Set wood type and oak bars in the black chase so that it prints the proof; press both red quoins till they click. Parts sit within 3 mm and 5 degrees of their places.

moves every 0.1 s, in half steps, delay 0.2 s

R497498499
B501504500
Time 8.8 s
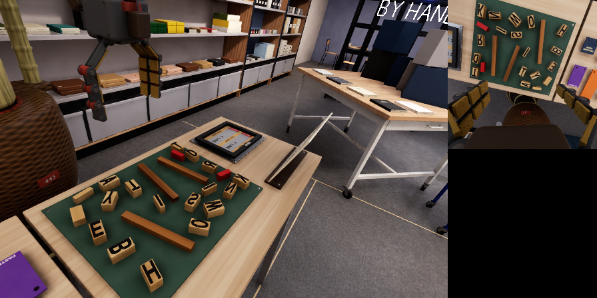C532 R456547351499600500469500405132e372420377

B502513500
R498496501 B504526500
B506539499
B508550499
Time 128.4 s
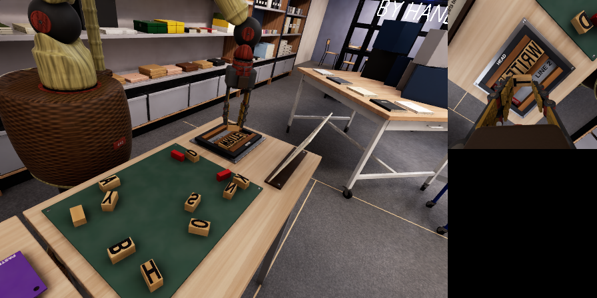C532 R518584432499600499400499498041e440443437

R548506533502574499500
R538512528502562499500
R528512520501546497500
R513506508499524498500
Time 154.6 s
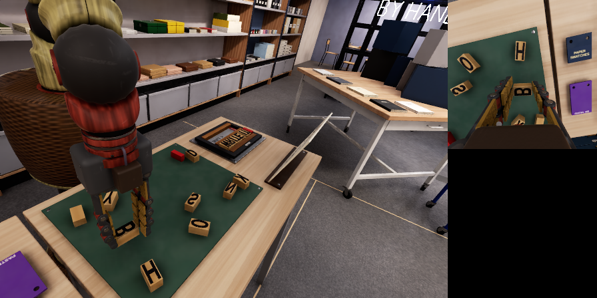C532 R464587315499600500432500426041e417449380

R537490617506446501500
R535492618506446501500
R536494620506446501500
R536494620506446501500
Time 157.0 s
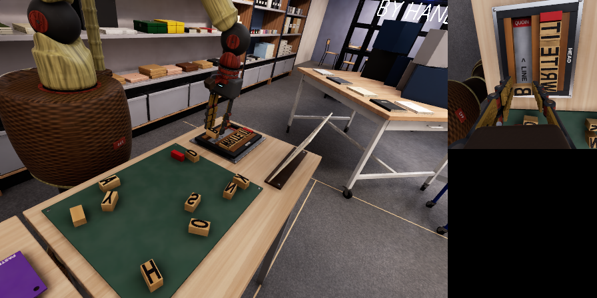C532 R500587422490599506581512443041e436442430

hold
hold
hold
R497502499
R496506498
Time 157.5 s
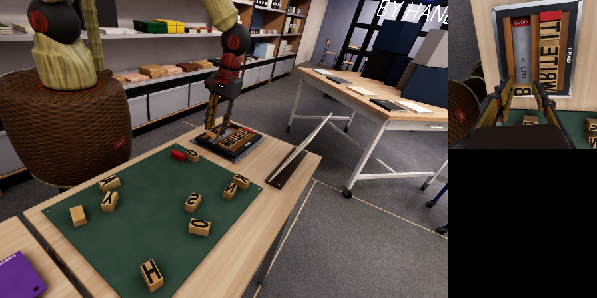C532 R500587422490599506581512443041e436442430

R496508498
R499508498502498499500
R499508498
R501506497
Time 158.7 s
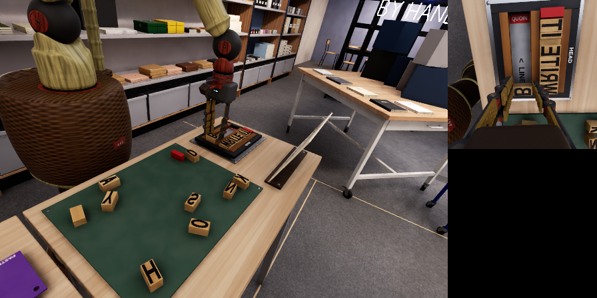C532 R500592422498600501582502443041e435442431

R497502499
R497500499500500500510
R497498499500500500506
R497496499
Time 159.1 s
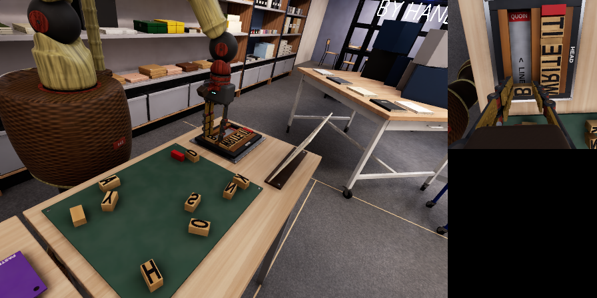C532 R499594422500600500582500443041e435442431

hold
hold
hold
hold
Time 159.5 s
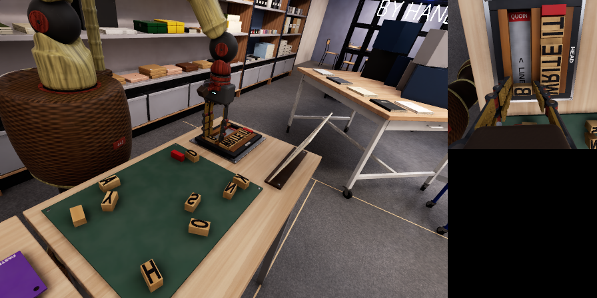C532 R499594422500600500582500443047e435442431

hold
R496480498
R492464491500502500504
R472456458500512500500
R448460422500524500500
R434470400500530500500
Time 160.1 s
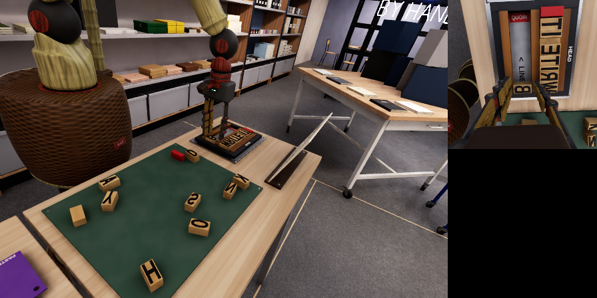C532 R499591421500600500582500443047e433440431

R430480395500532500500
R430490395500532500500
R432492397498532501500
R430494395498532501500
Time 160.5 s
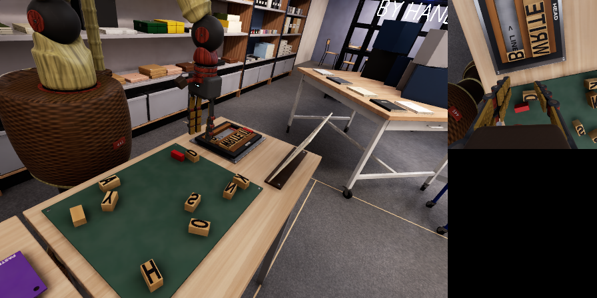C532 R487585403500600500569500428051e423435424

R430496395498532501500
R429498393498532501500
R430498395497532502500
R430500395497532502500
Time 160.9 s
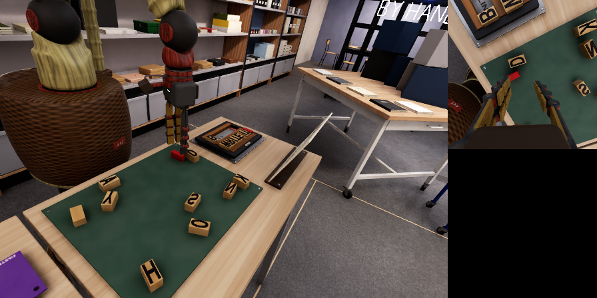C532 R473584381501600501551500414051e415433415

R430502395498532501500
R430504395498532501500
R433506398497532502500
R445510417497526502500
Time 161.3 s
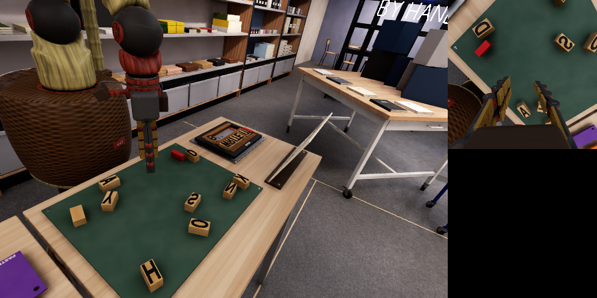C532 R458584360501600501530501405051e410434405

R459512438498518501500
R476508468498510501500
hold
hold
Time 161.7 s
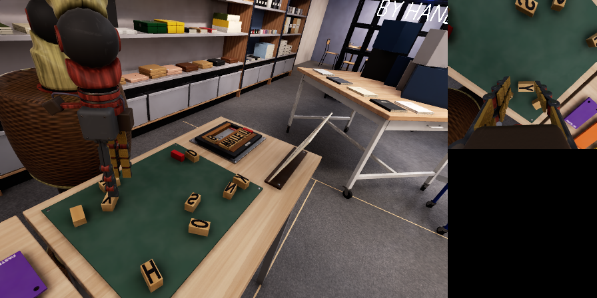C532 R447587342501600501512501401051e406437395

R499496503498500501500
R498500501
R498514501
R499526503498502501500
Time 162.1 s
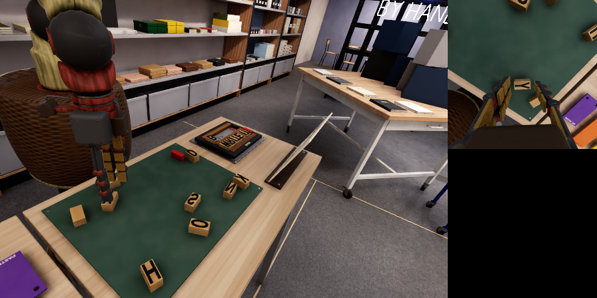C532 R446587340500600500510500400051e406437395

R499530503
R499524503
R499514503
R499504503
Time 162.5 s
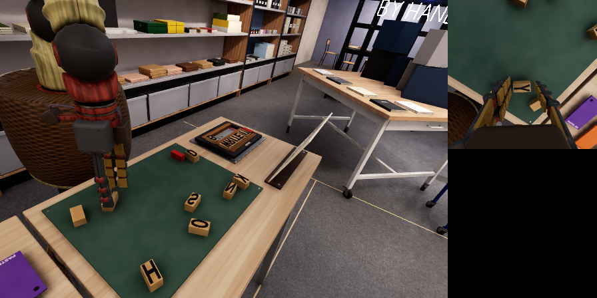C532 R446592340499600500509500400051e408440392

hold
hold
R498496501500500500487
hold
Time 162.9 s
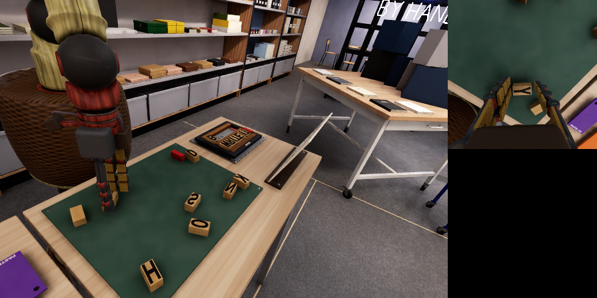C532 R446595341499600499509500400051e409441391

hold
hold
hold
hold
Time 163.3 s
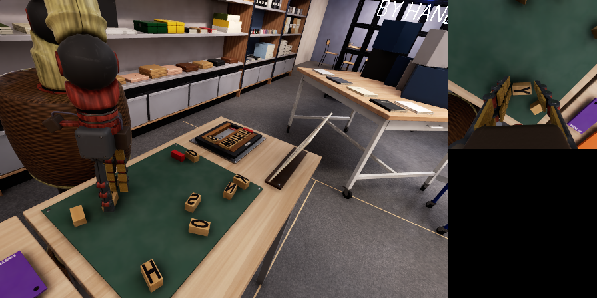C532 R446595340499600500509500400049e409441391

hold
hold
hold
R499498503500500500496
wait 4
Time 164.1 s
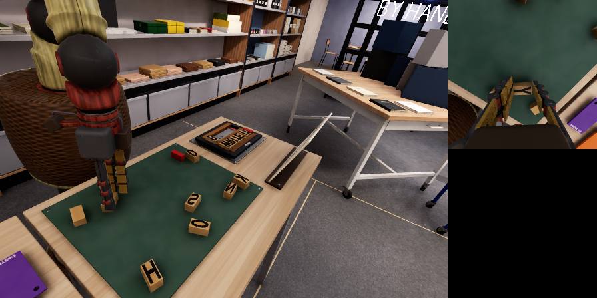C532 R446595340499600500509500400041e409441391

hold
R499482503
R502464506500498500500
R516450528500492500500
R532450556501486502500
R549464581502478503500
R560478594504472502500
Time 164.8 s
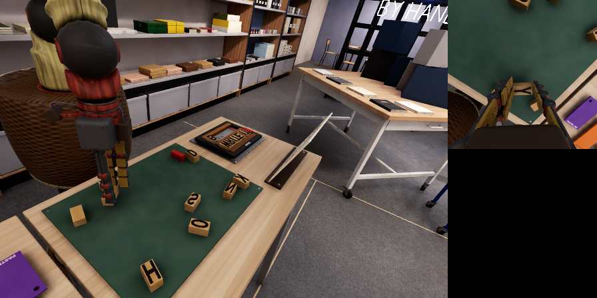C532 R447589342499600500511500401041e408438395

R565488601504470502500
R566490603506470501500
R566492603506472501500
R566494603506472501500
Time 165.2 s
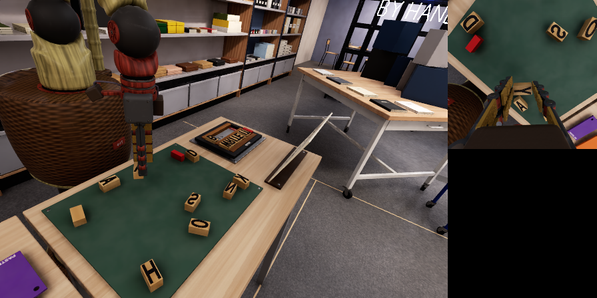C532 R459584360496600500529501404041e411434406

R566496603506470501500
R566498603507470500500
R565500601507470500500
R565500601507470500500
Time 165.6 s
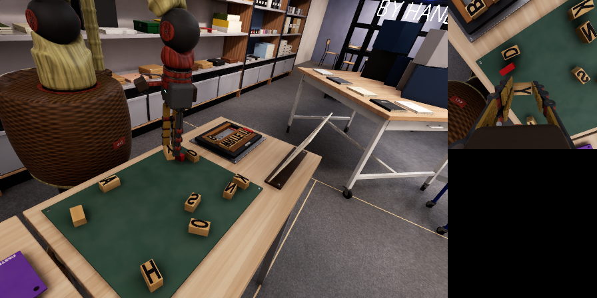C532 R473583382494600501549504413041e418434415

R565500601507470500500
R565502601507472500500
R565506601507472500500
R562510598507472500500
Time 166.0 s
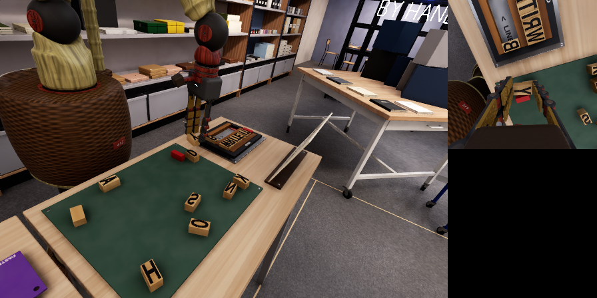C532 R487583403492600504566508426041e426436423

R553514580507476500500
R538516557504482499500
R519510528
hold
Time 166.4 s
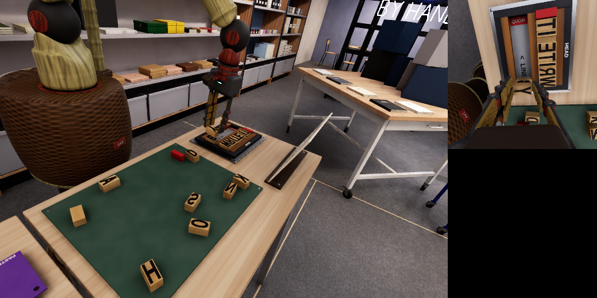C532 R501586423490599505579511440041e435441430

hold
R498496497502500499500
hold
hold
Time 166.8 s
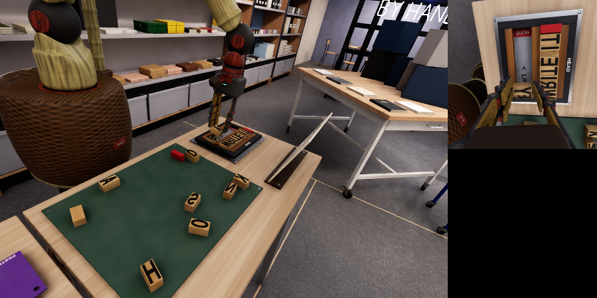C532 R503587426490599506582511443041e437442432

hold
R497502499
R496506498
R496508498
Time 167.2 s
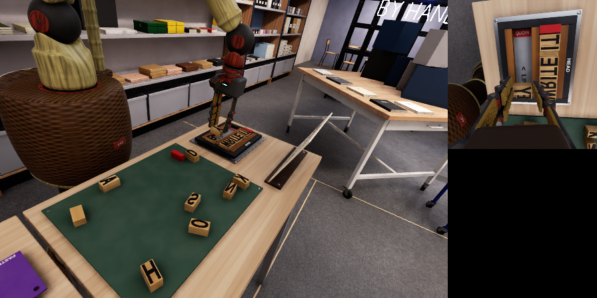C532 R503587426490599506582512443041e438442432

R499508498
R497510499
R499506498
R499502496
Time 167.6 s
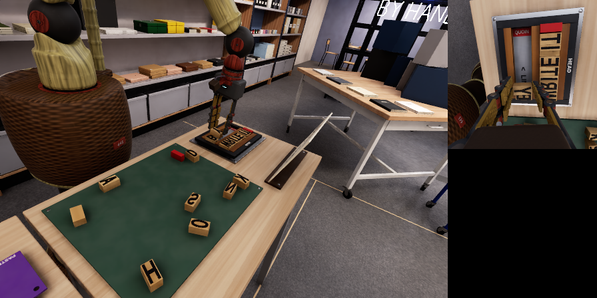C532 R503589426490599506582512443041e439444432

R499502496497500495500
R494504499493500490500
R493504500491500487500
R492502498492500488500
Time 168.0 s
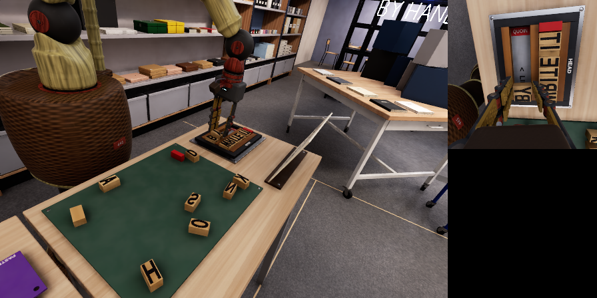C532 R504591426491599506582511443041e439444431

R492506498494500492500
R493508497
R496506498499500498500
R497502499
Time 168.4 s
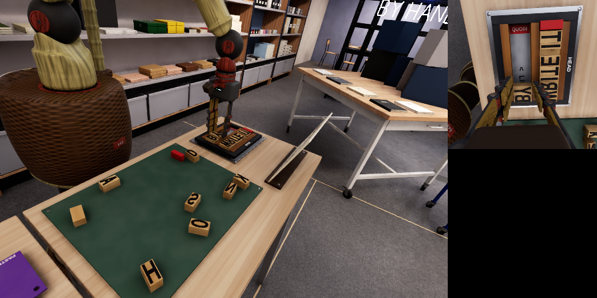C532 R502593426499600500582501443041e436443433

R498498501500500500510
R497496499500500500506
hold
hold
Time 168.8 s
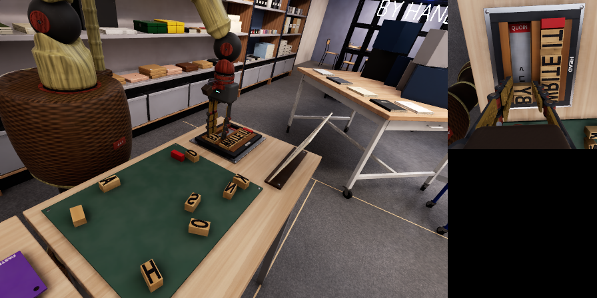C532 R502594426500600499582500443041e437443433

hold
hold
hold
hold
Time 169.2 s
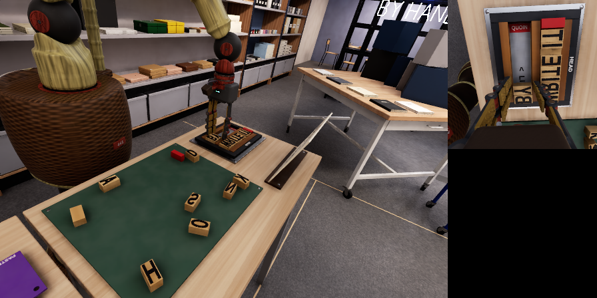C532 R502594426500600499582500443047e437443433

R496478498
R492462491500500500504
R469456456500504500500
R439464418500508500500
R423474395502510499500
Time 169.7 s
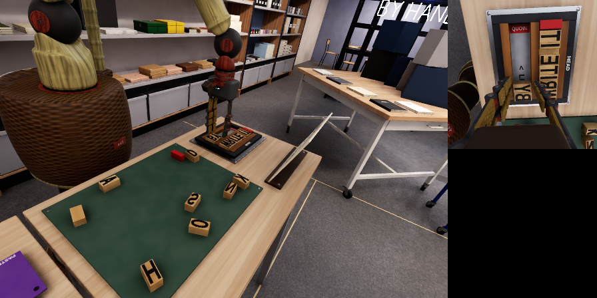C532 R502591425500600499582500443047e434441433

R420482390500510500500
R421488392498510501500
R422492393498510501500
R422494393498510501500
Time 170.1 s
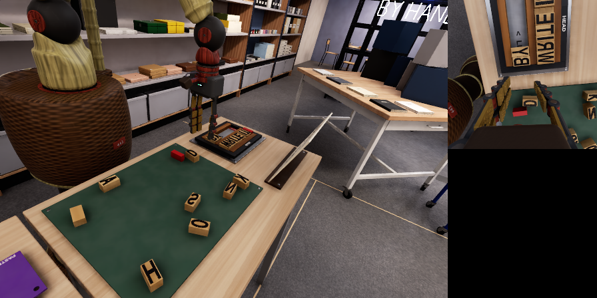C532 R488585406501600500579500438051e423435425

R421496392498510501500
R420496390498510501500
R420498390499512503500
R421498392498512504500
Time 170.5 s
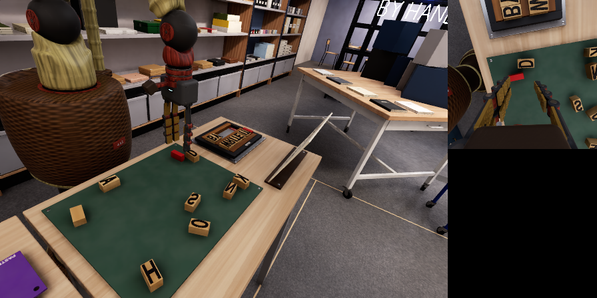C532 R472584384501600501574500433051e414433416

R422500393497510502500
R422500393497510502500
R421502392498510501500
R421504392498510501500
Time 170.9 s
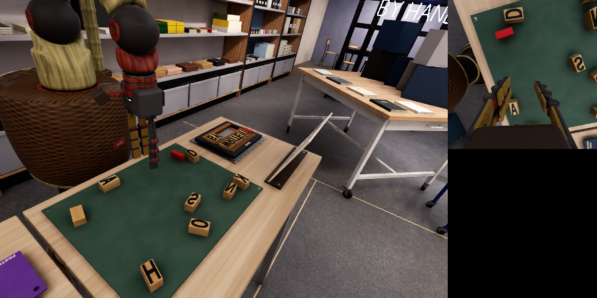C532 R456584362500600501569500427051e408433407

R424508397497510502500
R436510415497508502500
R452512438497506502500
R473506467
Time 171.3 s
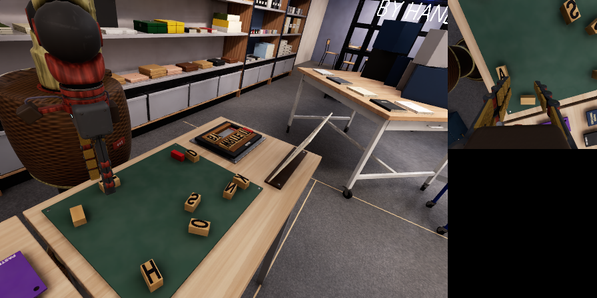C532 R438586337500600501563500422051e401436393

R491500489498502501500
hold
hold
hold
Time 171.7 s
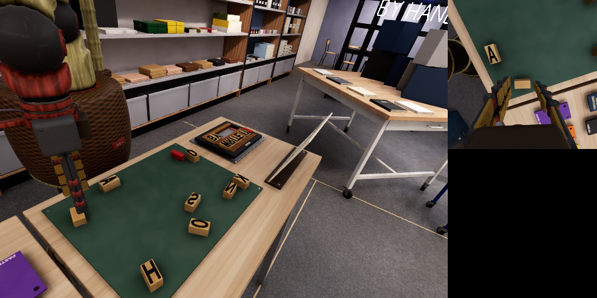C532 R433587331500600500561500421051e401438390

hold
R499498503
hold
R499496506
hold
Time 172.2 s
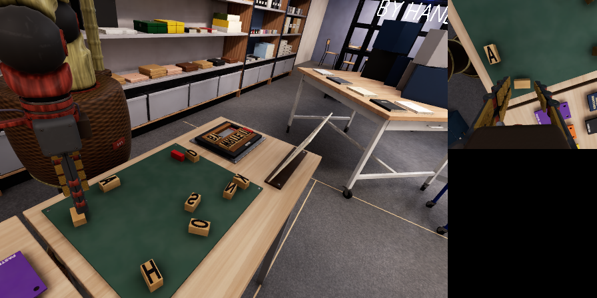C532 R433587331500600500561500421051e401438390

hold
hold
R498514501
R498532501
R499536503
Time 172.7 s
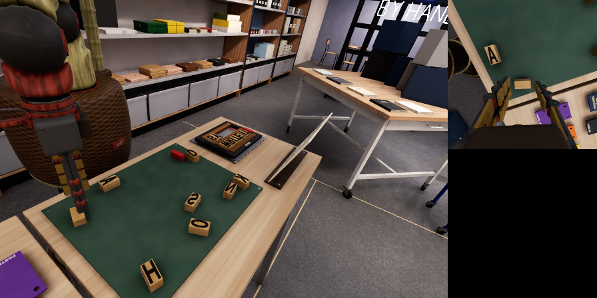C532 R433587331500600500561500421051e401438390

R499526503
R498516504
R498508504
hold
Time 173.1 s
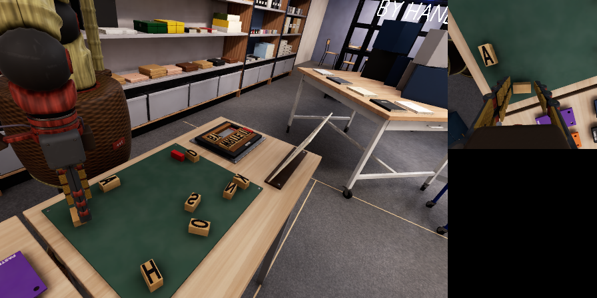C532 R434594331500600500561500421051e403441386

hold
R498496501498500501488
hold
R499496503500500500500
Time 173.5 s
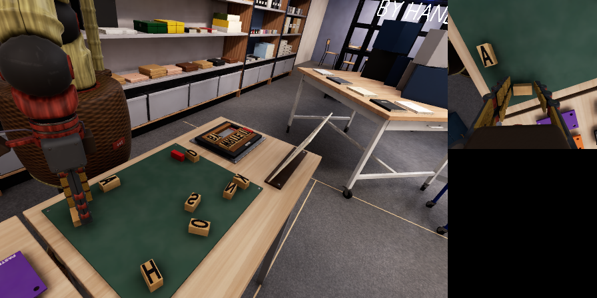C532 R434596331500600500561500421051e403442386

hold
hold
hold
hold
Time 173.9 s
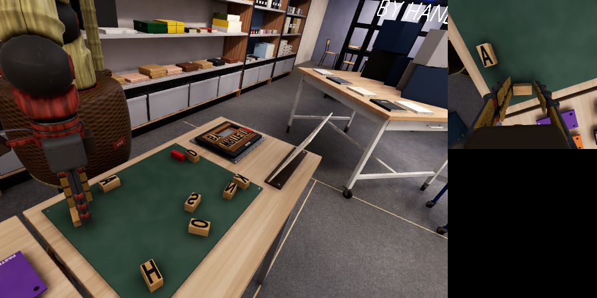C532 R434595331499600500561500421045e403442386

hold
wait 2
R499480503
R503462508
R518450531500498500500
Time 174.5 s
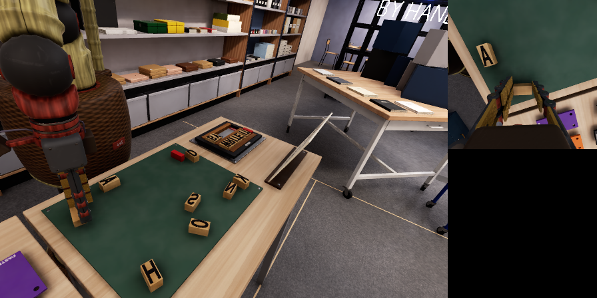C532 R434595331499600500561500421041e403442386

R538450561501494502500
R558462584501492502500
R570476598502492503500
R572488606504490502500
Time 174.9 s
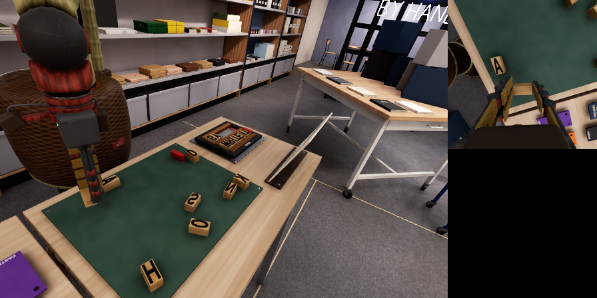C532 R439586339499600500563501422041e403437393

R574490605504490502500
R572492606504490502500
R573492607504490502500
R573494607506492501500
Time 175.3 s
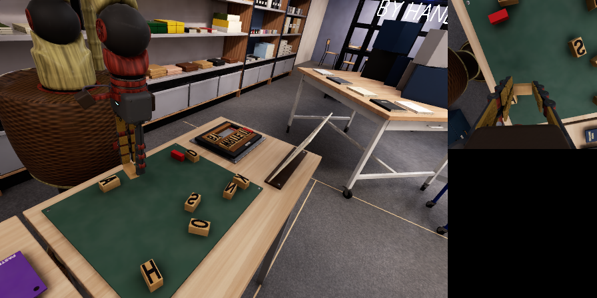C532 R455584360496600501568503426041e408434404

R573496607504492499500
R575498606504490499500
R574498605506490501500
R574500605506490501500
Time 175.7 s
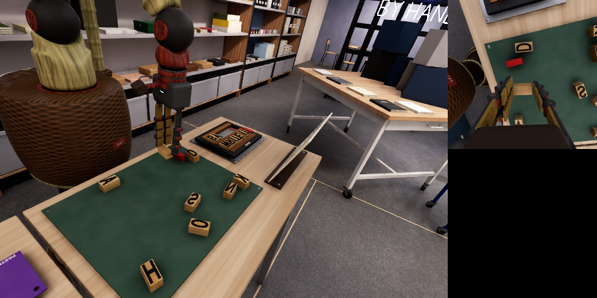C532 R471583382494600502572505431041e415433414

R574502605506490501500
R572502606506490501500
R574504605506492501500
R574508605506492501500
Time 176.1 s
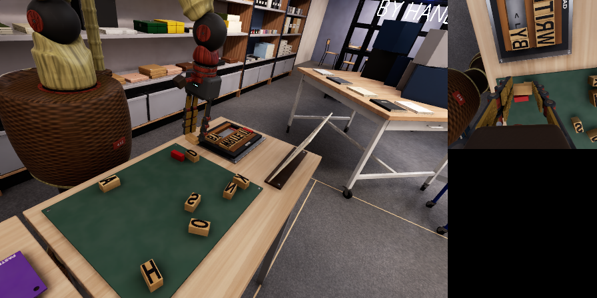C532 R488584407492600504577509437041e427436424

R571512600504492499500
R557516582504492499500
R541516559504494499500
R520510530
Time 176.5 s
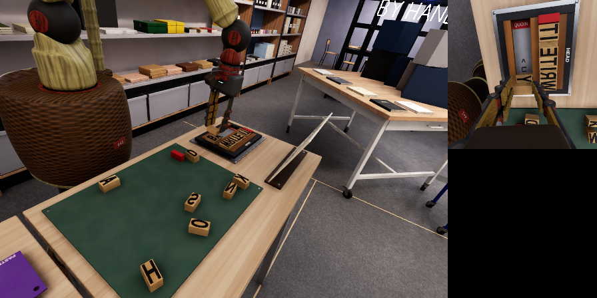C532 R502586425490599505580511442041e435440431

R506502508
hold
hold
hold
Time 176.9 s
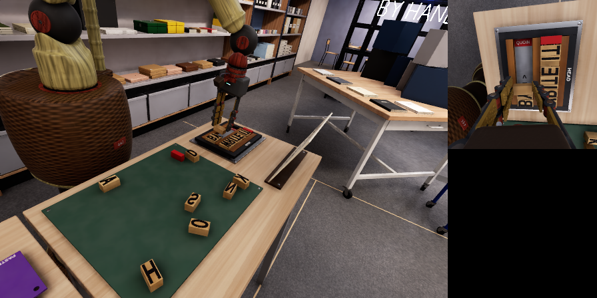C532 R506588431490599506581512443041e440444434

R500498500
hold
R499498498
hold
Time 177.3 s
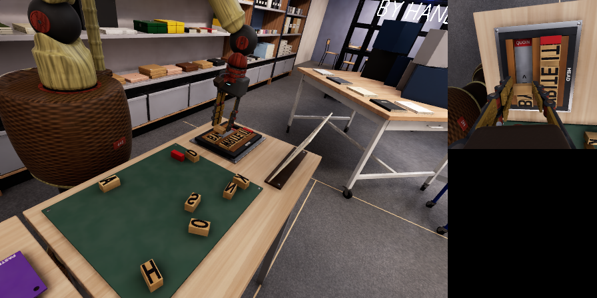C532 R506588431490599506581512443041e440444434

R498496497
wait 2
R497500499
R497504499
R497508499
R499508498
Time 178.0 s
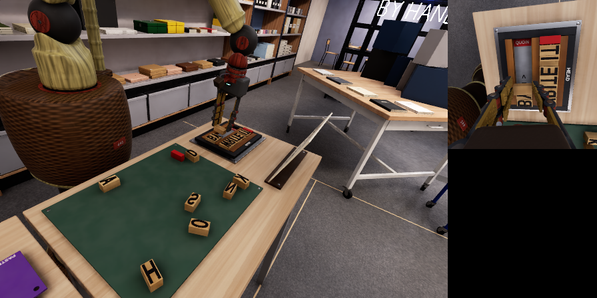C532 R506588431490599506581512443041e440444434

R496508498
R498506497
R501504497
R501504497498498497500
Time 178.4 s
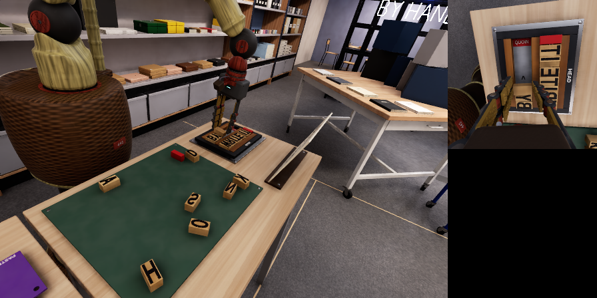C532 R507591431490599506581512443041e441445434

R497504499494498492500
R494504499491500487500
R493504497491500487500
R492504498493500490500
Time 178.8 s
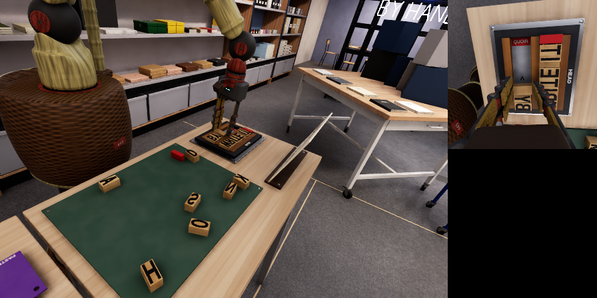C532 R507592431492600504582509444041e441445434

R493504497497500492500
R496504498
R497502499500500500500
R497498499500500500506
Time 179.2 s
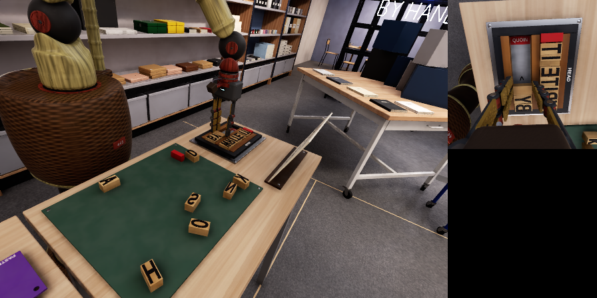C532 R506594430500600500582499443041e438444436

R497496499500500500500
hold
hold
hold
